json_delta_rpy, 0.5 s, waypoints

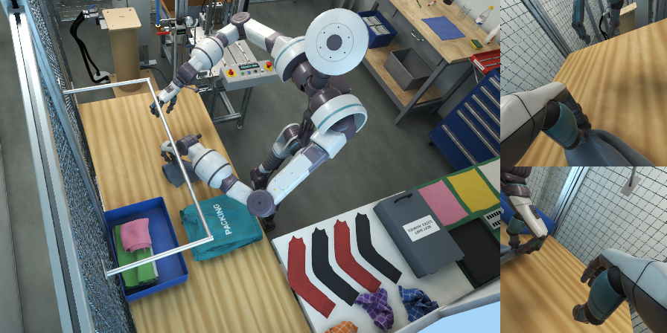R 612 -383 162, 25 9 -96, 92 31 26, 52, tips 22 22 153, 30 94 155, 6 95 154. L 634 -133 77, -5 6 -100, -62 78 8, 0, tips 14 -40 153, 30 -56 152, 6 -63 156. Base. Camera 949 876 1669, -36 -44 -82, -90 39 19

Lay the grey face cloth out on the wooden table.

{"right": {"position": {"x": 0.0, "y": 0.0, "z": -0.5}, "rotation": {"roll": 0.0, "pitch": 0.2, "yaw": 0.0}, "thumb": {"thumb_x": -0.1, "thumb_y": 0.1, "thumb_z": 0.0}, "index": {"index_x": -0.2, "index_y": 1.2, "index_z": -0.6}, "middle": {"middle_x": 0.2, "middle_y": 0.4, "middle_z": 0.4}}, "left": {"position": {"x": 27.1, "y": -33.8, "z": -17.7}, "rotation": {"roll": 0.2, "pitch": 0.0, "yaw": 0.0}, "thumb": {"thumb_x": 10.8, "thumb_y": -36.6, "thumb_z": -13.5}, "index": {"index_x": -1.2, "index_y": 16.5, "index_z": -7.9}, "middle": {"middle_x": 0.8, "middle_y": 12.9, "middle_z": -7.6}}, "base": {"forward": 0.0, "left": 0.1, "turn_left": 0.0}}
